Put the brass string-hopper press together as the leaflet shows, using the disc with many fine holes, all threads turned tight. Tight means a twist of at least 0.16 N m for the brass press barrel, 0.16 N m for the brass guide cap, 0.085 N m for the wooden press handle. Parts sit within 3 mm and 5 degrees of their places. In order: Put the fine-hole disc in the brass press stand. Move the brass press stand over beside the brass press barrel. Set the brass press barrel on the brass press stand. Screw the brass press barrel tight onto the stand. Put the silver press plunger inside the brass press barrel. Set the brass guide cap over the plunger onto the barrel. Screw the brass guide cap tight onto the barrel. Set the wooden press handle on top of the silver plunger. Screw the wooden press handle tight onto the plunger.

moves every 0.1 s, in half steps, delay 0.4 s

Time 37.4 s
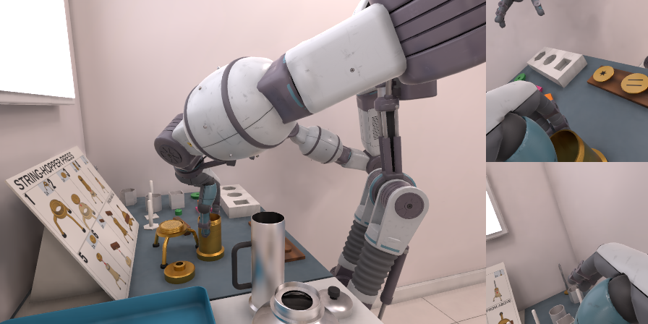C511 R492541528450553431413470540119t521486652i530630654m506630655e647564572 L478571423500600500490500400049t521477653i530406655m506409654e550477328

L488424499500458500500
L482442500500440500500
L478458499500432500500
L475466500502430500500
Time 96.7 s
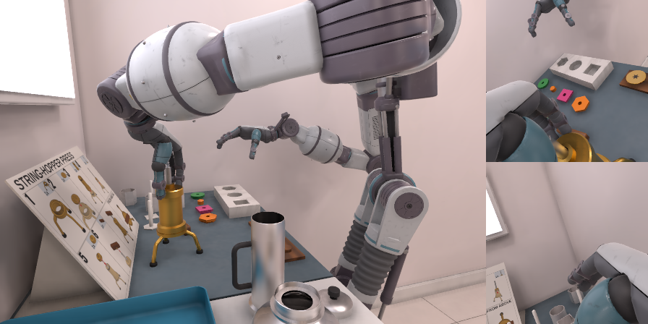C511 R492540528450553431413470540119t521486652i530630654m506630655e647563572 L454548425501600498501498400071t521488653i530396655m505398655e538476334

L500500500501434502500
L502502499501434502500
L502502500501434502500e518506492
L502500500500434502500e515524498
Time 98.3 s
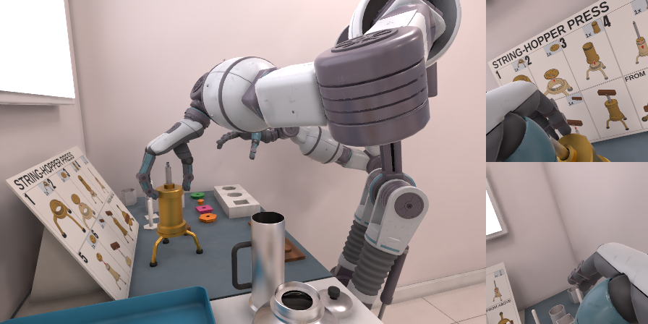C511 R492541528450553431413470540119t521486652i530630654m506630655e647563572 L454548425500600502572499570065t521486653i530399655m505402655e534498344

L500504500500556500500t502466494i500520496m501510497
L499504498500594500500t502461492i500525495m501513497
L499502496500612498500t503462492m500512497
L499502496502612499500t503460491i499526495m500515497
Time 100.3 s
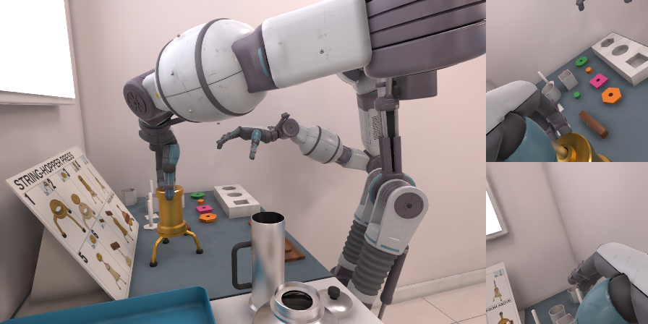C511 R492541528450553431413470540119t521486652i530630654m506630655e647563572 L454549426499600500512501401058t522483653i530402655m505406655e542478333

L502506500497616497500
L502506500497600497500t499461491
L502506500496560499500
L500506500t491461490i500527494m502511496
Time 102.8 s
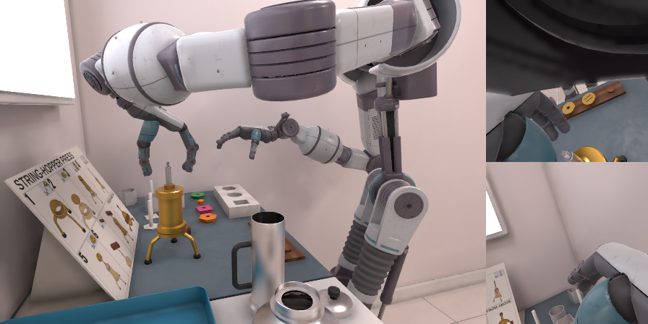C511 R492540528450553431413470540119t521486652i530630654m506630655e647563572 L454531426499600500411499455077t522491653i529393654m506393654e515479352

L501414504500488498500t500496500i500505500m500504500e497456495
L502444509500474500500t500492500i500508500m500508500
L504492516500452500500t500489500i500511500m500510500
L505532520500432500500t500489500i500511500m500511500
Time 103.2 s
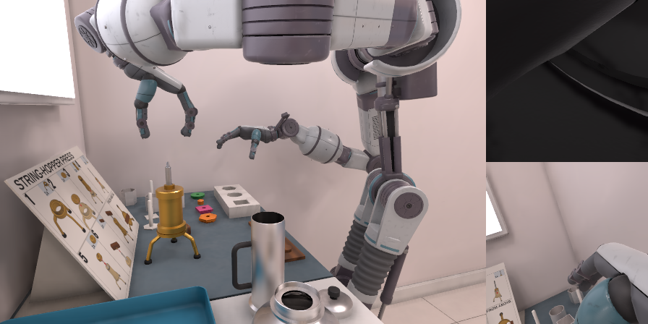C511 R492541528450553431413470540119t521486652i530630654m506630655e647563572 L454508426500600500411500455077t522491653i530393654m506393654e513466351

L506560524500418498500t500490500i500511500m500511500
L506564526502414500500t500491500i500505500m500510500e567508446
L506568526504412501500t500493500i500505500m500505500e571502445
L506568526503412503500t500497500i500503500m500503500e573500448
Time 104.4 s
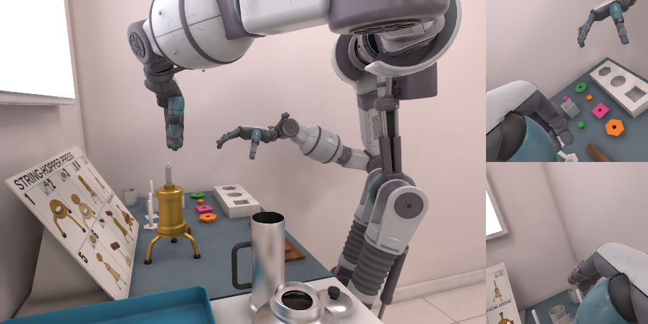C511 R492541528450553431413470540119t521486652i530630654m506630655e647563572 L457525439501600499530499405033t522468653i530415654m506415654e539465332

L509556521500434502500e491542510
L509558521500432502500
L509562523499426504500
L508564525499420504500
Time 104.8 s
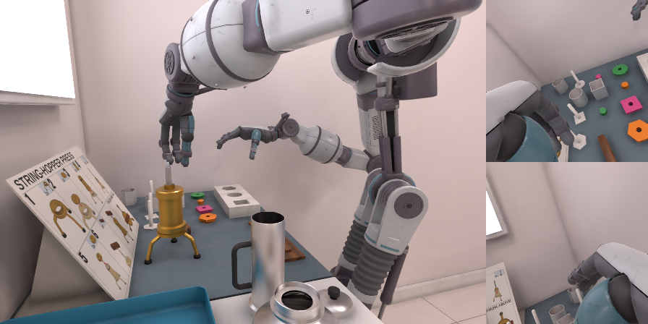C511 R492540528450553431413470540119t521486652i530630654m506630655e647563572 L458534442501600500565499424035t522469653i530414654m506414655e541467331

L511570530499416504500
L511572530498412501500
L513572530498414501500e437598588
L512566528496418501500e436582592
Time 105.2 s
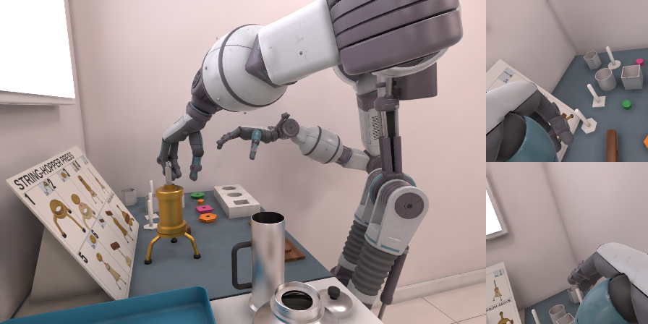C511 R492540528450553431413470540119t521486652i530630654m506630655e647563572 L460547447501600501595499469035t522470653i530414654m506414654e535480337

L511554523495434503500e449564580
L508536516496454501500
L506522508496474501500
L503510503498490500500
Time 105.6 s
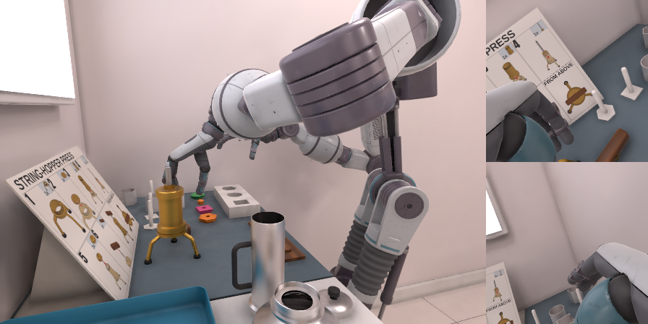C511 R492540528450553431413470540119t521486652i530630654m506630655e647564572 L462559452501600502598499520035t522470653i530414654m506414654e527494347

hold
hold
hold
L486512507
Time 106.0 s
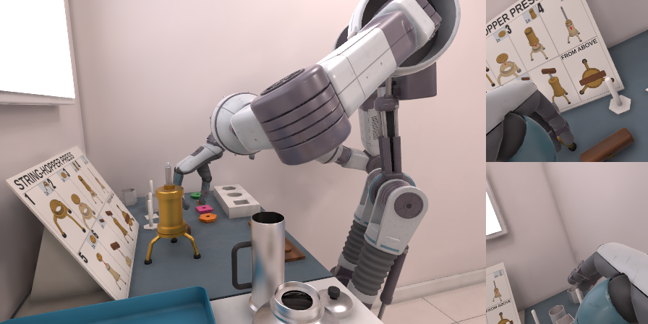C511 R492541528450553431413470540119t521486652i530630654m506630655e647563572 L464567455500600500584500554035t522470653i530414654m506414654e520504360

L470528515
L452550527500502500500
L445562532e479526542
L457570524e485524535
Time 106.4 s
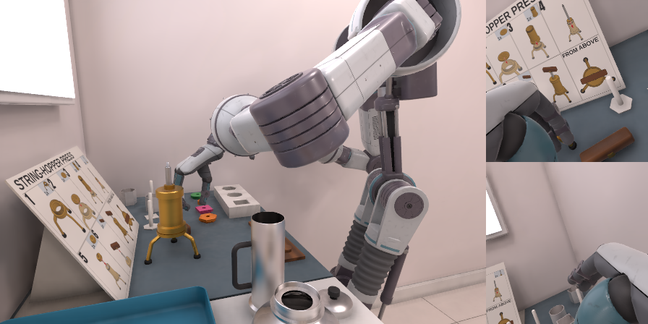C511 R492541528450553431413470540119t521486652i530630654m506630655e647563572 L464567455500600500585500553035t522470653i530414654m506414654e520505360

L476566513t500497500i500501500m500501500
L493550504t500494500i500504500m500505500
L500530500
L500514498t500495500i500504500m500505500
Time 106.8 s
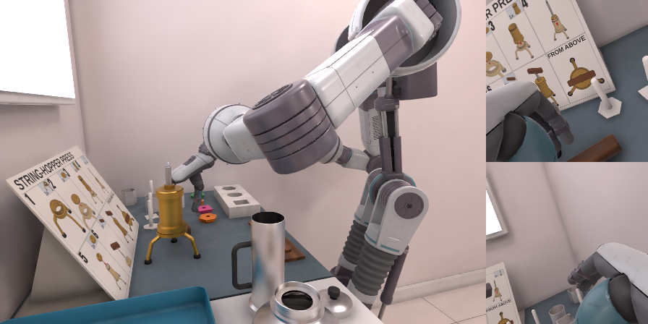C511 R492541528450553431413470540119t521486652i530630654m506630655e647563572 L454578460501600500585499553035t522470653i530414654m506414654e516509368

Lt500495500i500504500m500505500
Lt499500500i500504500m500505500
Li500504500m500505500
Li500504500m500499500
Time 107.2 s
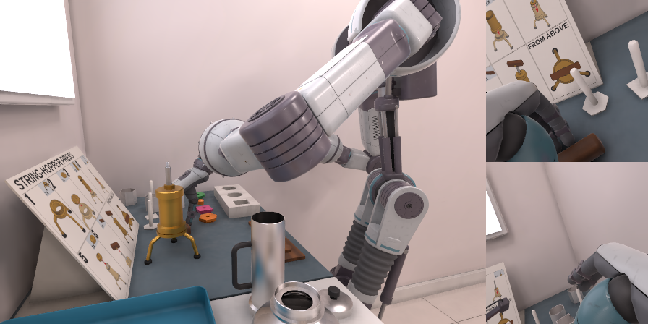C511 R492540528450553431413470540119t521486652i530630654m506630655e647563572 L452586461500600500585500553026t522465653i530417654m506418654e517512369

Li500505500
Lt500494498i500502499m500502499
Lt502483495i500508497m500507498
Lt503473492i500513495m500510497
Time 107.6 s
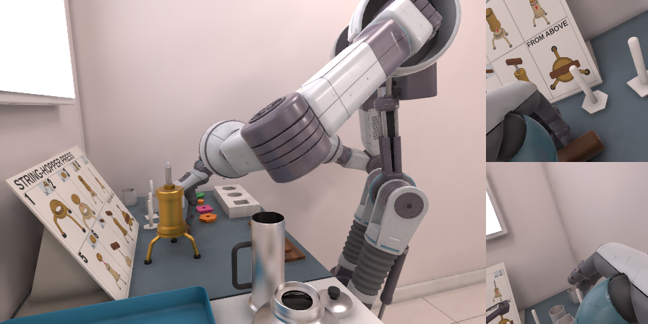C511 R492541528450553431413470540119t521486652i530630654m506630655e647563572 L452587461500600500585500553022t521464654i530421654m506422655e517512369

Lt503472491i500517494m500510497
hold
L500500500i499517494
L500500500m501509496
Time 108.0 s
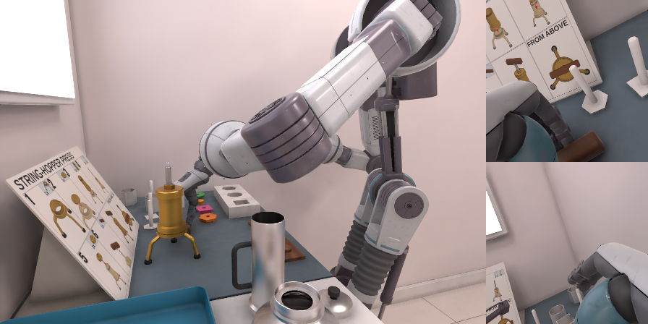C511 R492541528450553431413470540119t521486652i530630654m506630655e647563572 L452587461500600500585500553018t521462653i530423654m506423654e517512369

L500498500
hold
L500490500
L500476498
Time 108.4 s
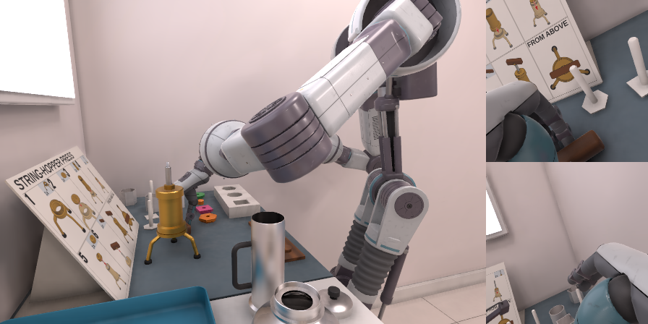C511 R492540528450553431413470540119t521486652i530630654m506630655e647563572 L452587461500600500585500553016t521461653i530424654m506424654e517512369

L500448492
L500418482e494460474
L500392473e494446464
L500380465e497440460
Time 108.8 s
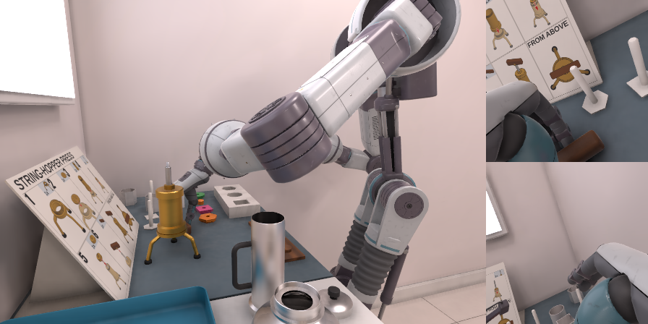C511 R492541528450553431413470540119t521486652i530630654m506630655e647563572 L453585461500600500585500553016t521461653i530424654m506424654e517512369

L501376461e502440457
L500374459e504438458
L500374457e506438460
L501374455500502498500e508438461
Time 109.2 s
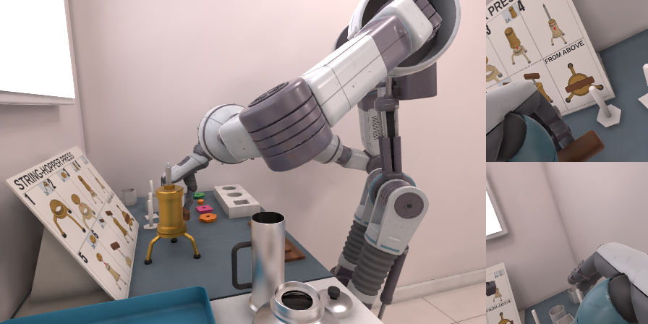C511 R492540528450553431413470540119t521486652i530630654m506630655e647563572 L453568457500600500585500553016t521461653i530424654m506424654e516503362

L503378447e515438456
L501388436e526438451
L502412418e545440441
L501446402e567444430
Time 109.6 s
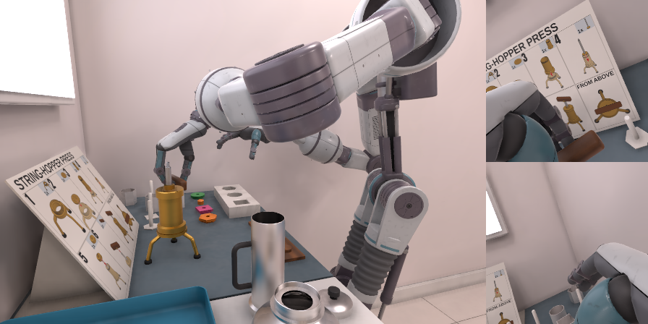C511 R492540528450553431413470540119t521486652i530630654m506630655e647563572 L453544449499600500585500553016t521461653i530424654m506424654e518490354

L502478400e572454433
L501490420500502500500
L500498451
hold
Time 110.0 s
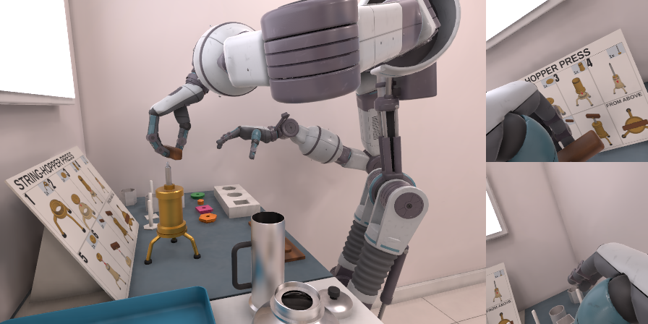C511 R492540528450553431413470540119t521486652i530630654m506630655e647563572 L453524435500600500586500552016t521461653i530424654m506424654e526479342

L499500498
hold
hold
L505508512
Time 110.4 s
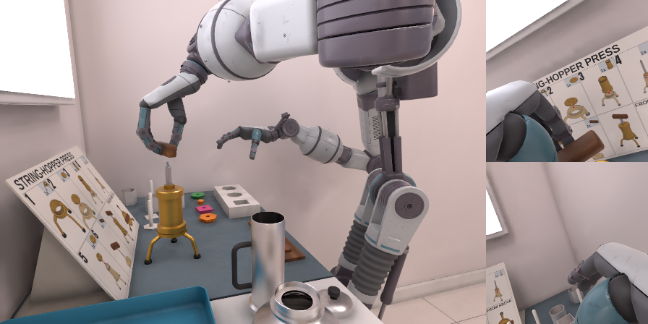C511 R492540528450553431413470540119t521486652i530630654m506630655e647563572 L454522421500600500586500551016t521461653i530424654m506424654e536474335

L508514525
L509516529
L503512519
L501510504
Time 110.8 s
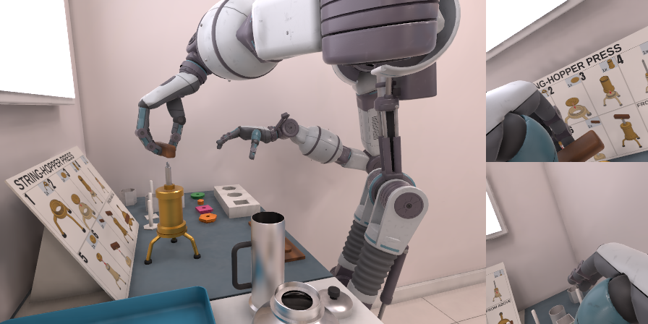C511 R492541528450553431413470540119t521486652i530630654m506630655e647563572 L453522421500600500586500551016t521461653i530424654m506424654e535474335

L499512496
L498512491
L498512491
L497510495
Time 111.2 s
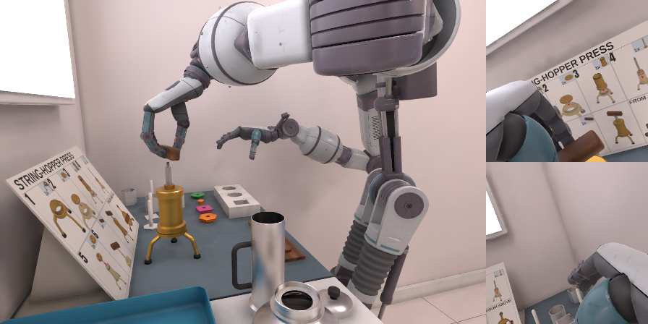C511 R492541528450553431413470540119t521486652i530630654m506630655e647563572 L455525426500600500586500551016t521461653i530424654m506424654e533477337

L500508500
hold
hold
hold
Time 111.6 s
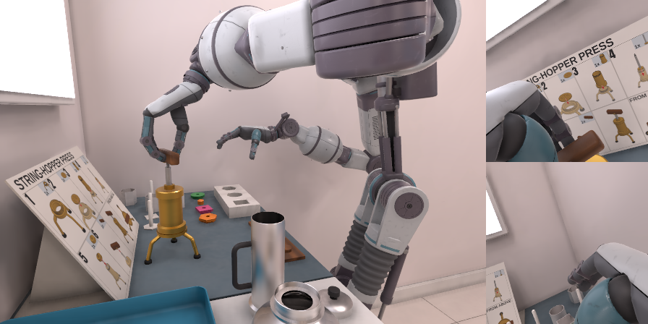C511 R492540528450553431413470540119t521486652i530630654m506630655e647563572 L454527424500600500586500551016t521461653i530424654m506424654e534477337

L500504500t504467487i500522492m500512495
L498506500500506500500t503474491i500517494m500509496
L498508500500546500500t501491498i499506498m500503499
L498504500500586500500t500501500i499500500m501500500
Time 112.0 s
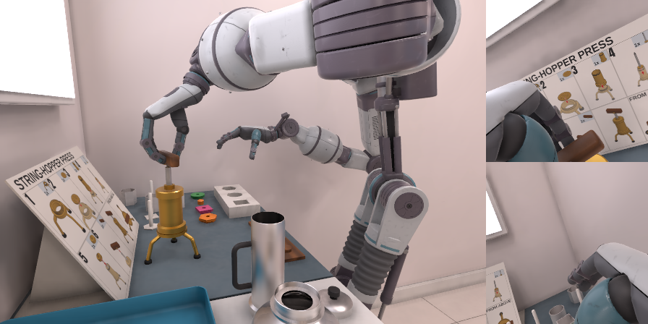C511 R492541528450553431413470540119t521486652i530630654m506630655e647563572 L454528424500600500586500551016t521461653i530424654m506424654e534477337

L501504496500604500500i499500500m500499500
L499504498501600502500
L496502499504592501500
L496500499504584501500
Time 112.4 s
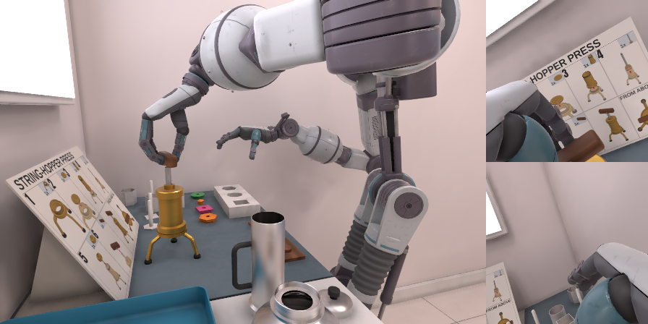C511 R492541529450553431413470540119t521486652i530630654m506630655e647563572 L454529425501600500594499534017t522461653i530423654m506424654e536476335

L498500500502576500500t500498500e521476489
L500500500502574500500i500502499
L498498501502572500500
L498500501504574499500t500497499i501503499
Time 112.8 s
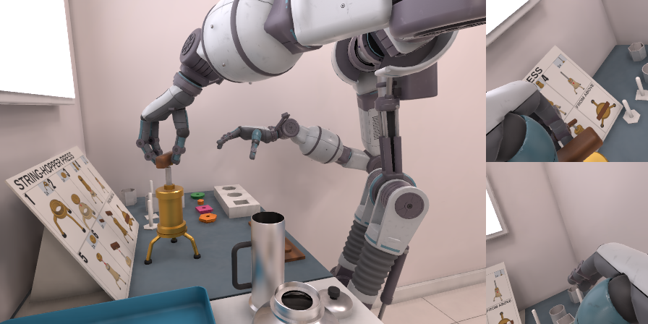C511 R492541528450553431413470540119t521486652i530630654m506630655e647563572 L454529425501600499595499468020t522463653i529422655m506423654e550467327

L498498501502572499500t500498499i501502499m500499500
L498498501502552499500t500502499i501498499m500496500
L500496502t500507499i500492499m500491500
L500496500t500511500i500487500m500489500
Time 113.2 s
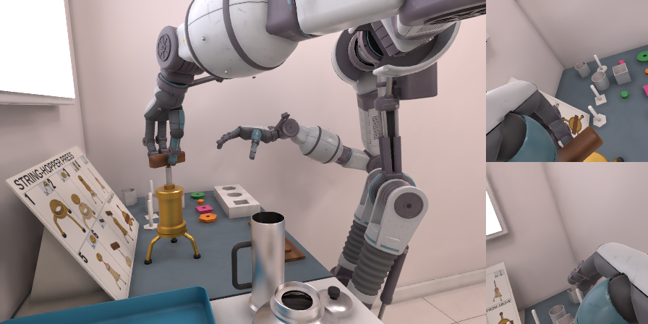C511 R492541528450553431413470540119t521486652i530630654m506630655e648563572 L454529425500600499563499422020t521463653i530422654m506423654e551465326

L500498498t500513500i499486501m500488500
L491500496t500512501i500488501m500488500
L479502493t500511500i500489500m500488500
L468502488t500511500i500489500m500489500
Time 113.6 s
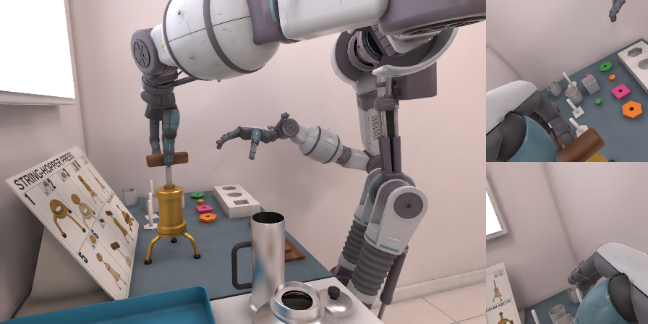C511 R492540528450553431413470540119t521486652i530630654m506630655e647563572 L454529425500600500544500410034t521469652i530415653m506415654e548467328

L463504485t500511500i500489500m500489500
L470502487t500512500i500489500m500489500
Lt500512500i500489500m500489500
Li500493500m500492500
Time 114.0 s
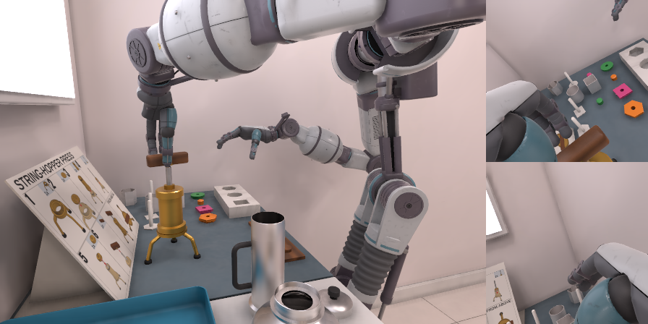C511 R492540528450553431413470540119t521486652i530630654m506630655e647563572 L451529424500600500544500410059t521481653i530401654m506402654e547467328

hold
hold
L470500540e459514523
L444502577e423530547
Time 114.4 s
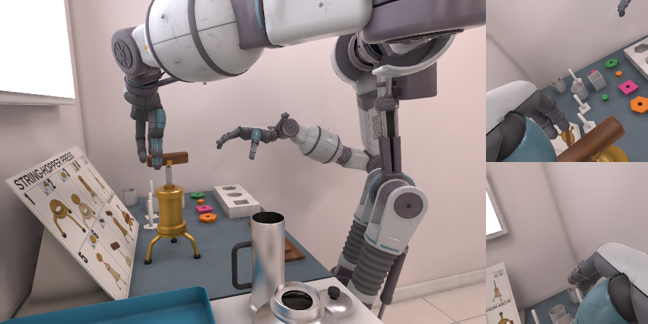C511 R492540528450553431413470540119t521486652i530630654m506630655e647563572 L446529422500600500544500410090t521497653i530386654m506387654e545469329

L444502595e416534556
L464500582e440524543
L499496572e464512528
L529502567t500499500
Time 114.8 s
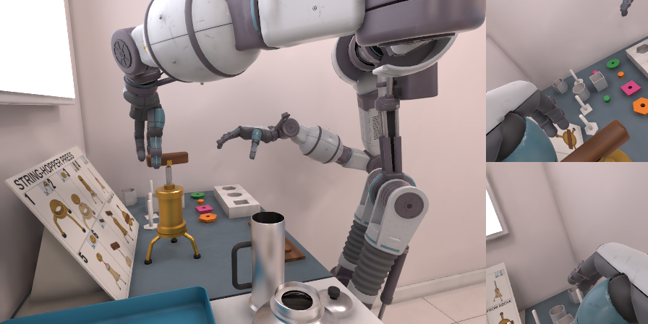C511 R492540528450553431413470540119t521486652i530630654m506630655e647563572 L443529426500600501544500410092t521499653i530386654m506386654e543469330

L559498554
L577500531t501498501
L584502492
L575500455
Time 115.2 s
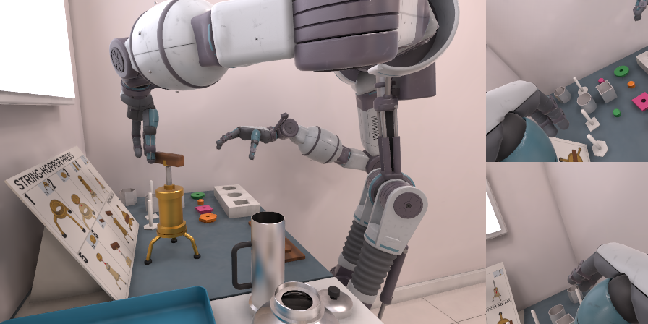C511 R492541528450553431413470540119t521486652i530630654m506630655e647563572 L439529444501600500544500410093t521499653i530386654m506386654e528475340

L546498423
L508500409t501501500
L460502418500496498500t501502499
L426502443500492498500t500502499
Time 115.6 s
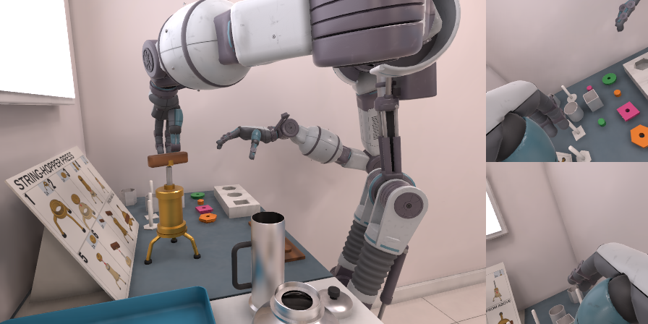C511 R492541529450553431413470540119t521486652i530630654m506630655e647563572 L454529445500600500544500410090t521496654i530386654m506386654e537472334

L406502487500490500500t499502499e452514527
L409500527498490500500
L437500563498490500500
L471498584498490501500t499500500
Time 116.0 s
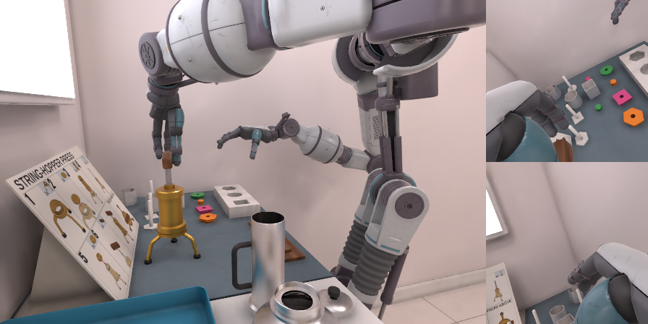C511 R492540528450553431413470540119t521486652i530630654m506630655e647563572 L450529429500600501546500411092t523498653i530386654m506386654e543469330

L517498582499490504500
L554498567500490502500t499499500
L580498526500490502500t500498501
L585500488500490500500
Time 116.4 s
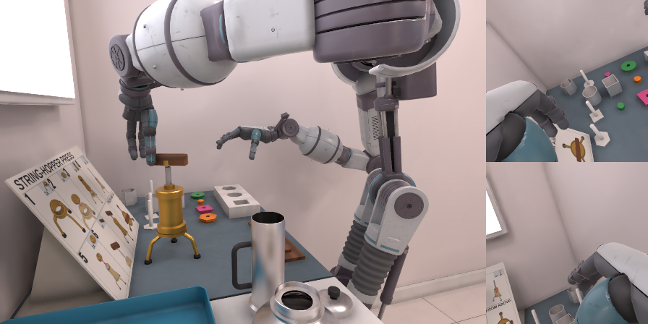C511 R492541528450553431413470540119t521486652i530630654m506630655e647564572 L436530438501600500552499415093t522500653i530386654m506386654e531474338

L567502444502490500500
L536500418502490500500
L492500407500490500500
L454500419500490498500
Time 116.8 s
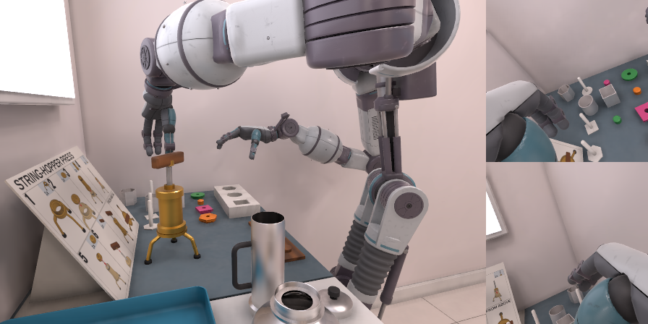C511 R492541528450553431413470540119t521486652i530630654m506630655e647563572 L449529445500600499558499418092t520498653i530386654m506386654e535473335

L421502452500490498500t500501499e481500510
L406502489500490498500t500501499
L415500535498490500500
L441502566498490500500
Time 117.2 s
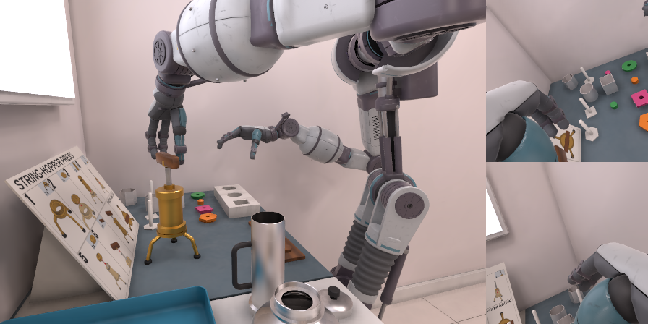C511 R492540528450553431413470540119t521486652i530630654m506630655e647563572 L451529429500600500563500423091t522497654i530386654m506386654e546468328

L483498586500490502500
L521496583499490504500
L562498558499490504500
L583500522500490502500t500499501
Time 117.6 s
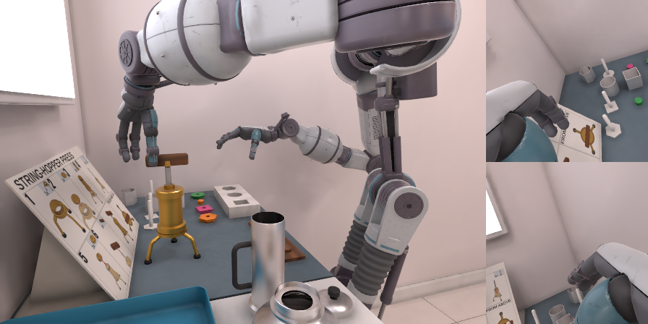C511 R492541528450553432413470540119t521486652i530630654m506630655e647563571 L435530432501600500569499427093t521499653i530386654m506386654e534472335

L583500473500490500500
L565500438500490500500
L528500412500490498500
L489500409502490499500t500502500
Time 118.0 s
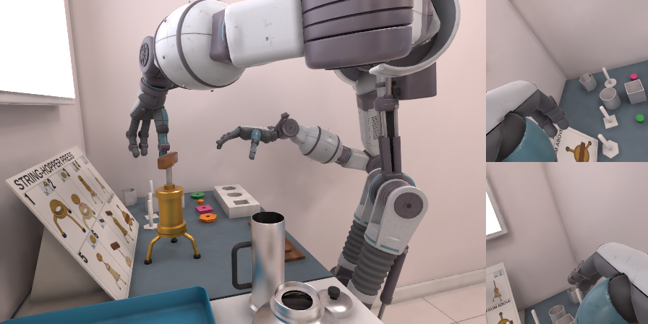C511 R492541529450553431413470540119t521486652i530630654m506630655e647563572 L443529444500600500574500432092t521498653i530386654m506386654e534474336

L446502425500490498500e515482489
L417502453500490500500
L407500500500490500500
L416500539500490500500t499499499
